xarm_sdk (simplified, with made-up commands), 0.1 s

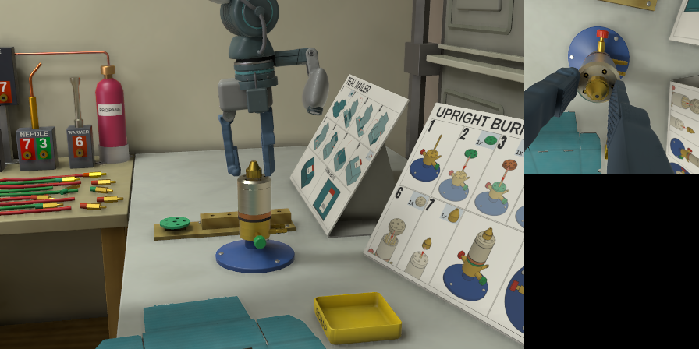R 648 -146 158, 7 -4 -100, 85 -52 8, 38. Base. Camera 97 -1012 427, 52 82 -26, 84 -54 -1
arm.set_servo_cartesian([647.7, -146.4, 158.4, 175.4, -0.1, 58.8])
arm.set_gripper_position(356)
base.move(0.0, 0.0, 0.0)

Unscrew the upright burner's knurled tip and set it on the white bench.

arm.set_servo_cartesian([642.1, -150.9, 156.9, 175.4, 0.0, 32.3])
base.move(0.1, 0.0, 0.0)
